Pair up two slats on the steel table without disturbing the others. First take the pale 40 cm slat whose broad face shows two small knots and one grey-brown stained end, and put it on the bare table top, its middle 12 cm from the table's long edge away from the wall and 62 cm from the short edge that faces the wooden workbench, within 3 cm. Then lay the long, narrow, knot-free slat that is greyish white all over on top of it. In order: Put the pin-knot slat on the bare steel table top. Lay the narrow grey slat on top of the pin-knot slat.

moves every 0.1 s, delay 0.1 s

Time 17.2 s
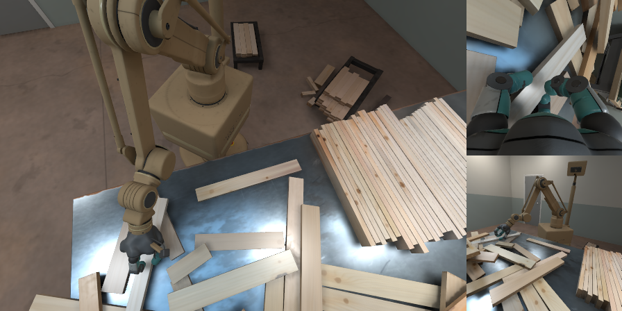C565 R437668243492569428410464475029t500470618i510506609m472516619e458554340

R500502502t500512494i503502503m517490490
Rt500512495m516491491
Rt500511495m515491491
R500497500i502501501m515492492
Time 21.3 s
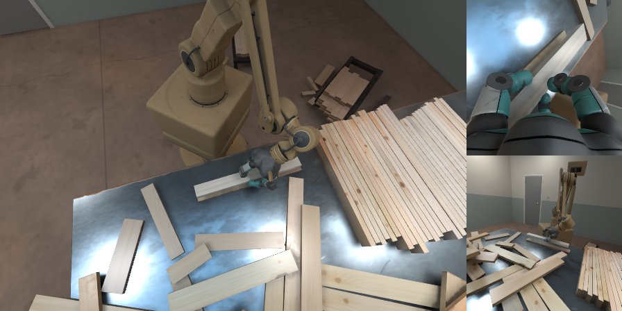C565 R515660308432569477440465572032t500469619i514508613m472516619e513545362

R501515501
R500511500t500508497m511494494
Rt500503499m504498498
Rt500499500m501500500
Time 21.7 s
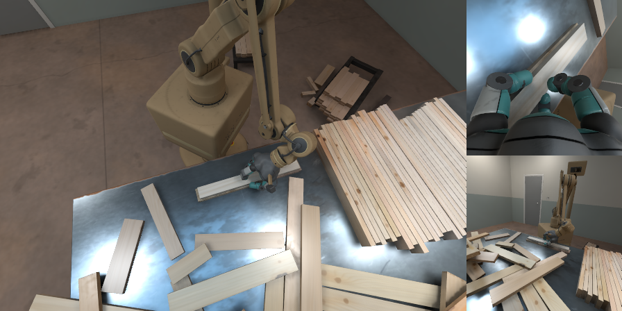C565 R516667308432570479441464572032t500469619i514508613m472516619e517550358

R500498500i501501500m499500500
R500497500t500499500
Ri502501501m499500500
Rt500498500i503502501m498501500
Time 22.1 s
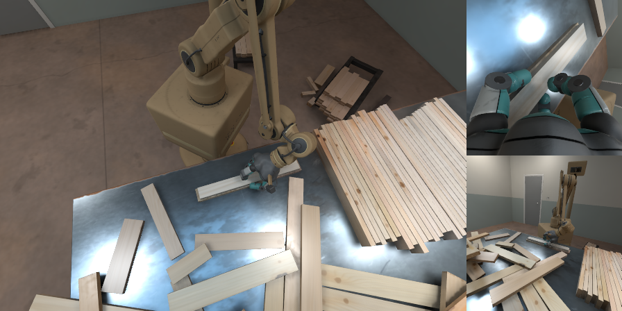C565 R516667308432570479440464572036t500467619i515509612m470517620e517549358

Rt500493500i511506504m494503500
Rt500488499i517510505m490506499
Rt500490500i518511506m492505500
Rt500495500i515508504m496503500
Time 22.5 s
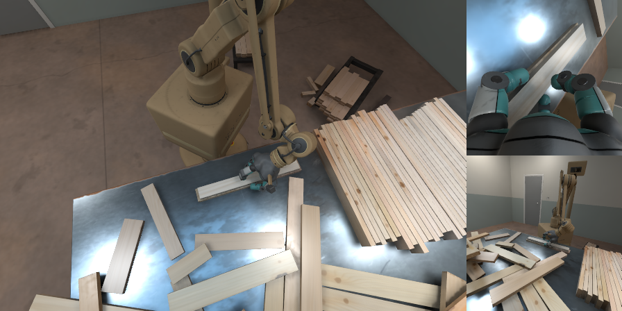C565 R516667308432570479440464572053t500459619i525514616m464521619e516549359

R500498500i510506502
R500494500
R500487500
R500479499
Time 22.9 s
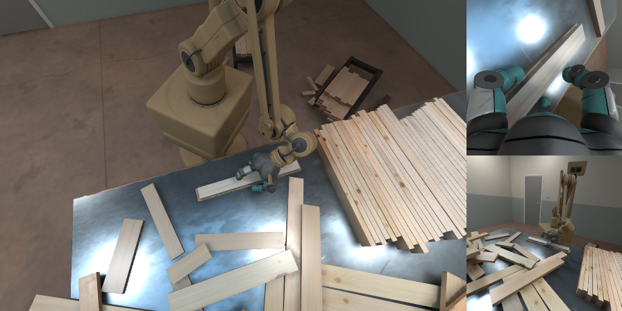C565 R516666308432570479440464572066t500456619i536521619m462522620e516549359

R501470496
R503461493
R504457490
R504459488
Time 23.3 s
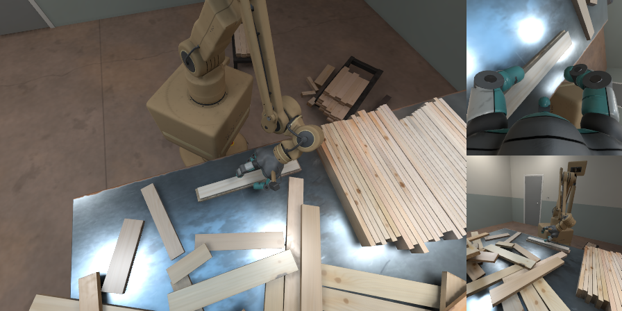C565 R517651306432571479441464572067t500456619i538522619m462522620e507540368

R504466488
R504476491
R503486494
R501494497
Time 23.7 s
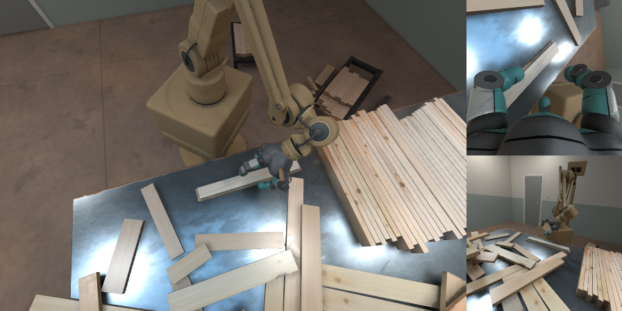C565 R519639302432571479441464572067t500456619i538522619m462522620e502536373

hold
hold
hold
hold
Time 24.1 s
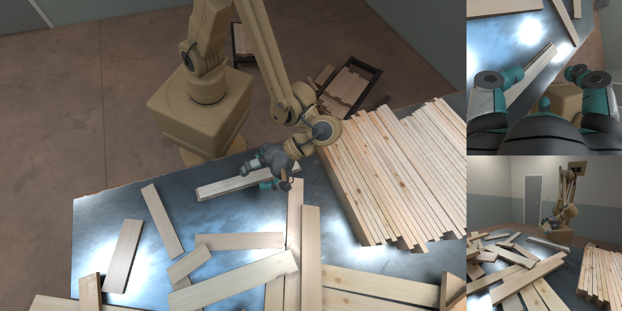C565 R519638301432570479441464572067t500456619i538522619m462522620e502536373

hold
hold
hold
hold
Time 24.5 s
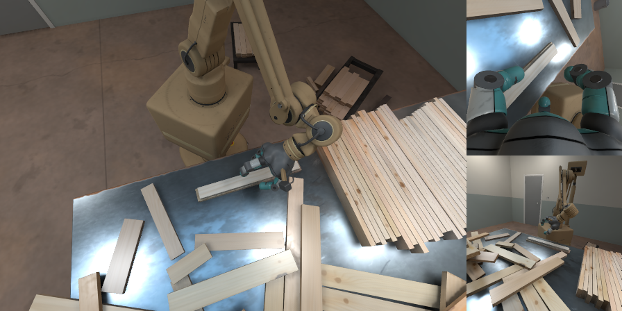C565 R519638301432570479440464572067t500456619i538522619m462522620e502536373

hold
hold
hold
hold
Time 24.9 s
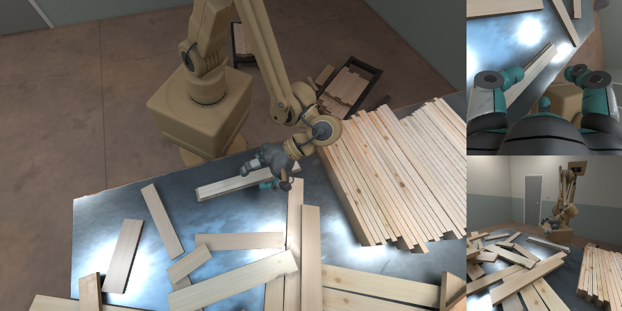C565 R519638301432570479440464572067t500456619i538522619m462522620e502536373

done
